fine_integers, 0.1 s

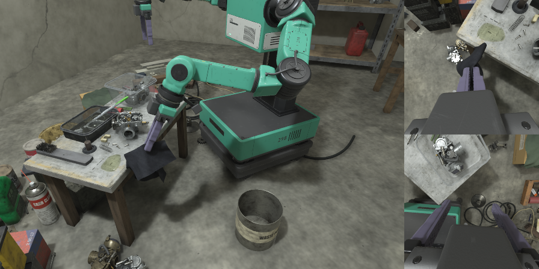R 425 -258 553, 0 0 -100, 0 -100 0, 80. L 590 277 406, 46 -4 -89, -15 -99 -3, 6. Camera 699 851 834, -36 -74 -57, -90 43 0
42525,-25818,55264,31399,-28,29,8000,59036,27721,40632,30397,-2353,7519,576

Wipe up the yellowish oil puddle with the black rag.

42513,-25834,55247,31410,-29,13,8000,62821,29230,39073,30433,-1264,8087,720
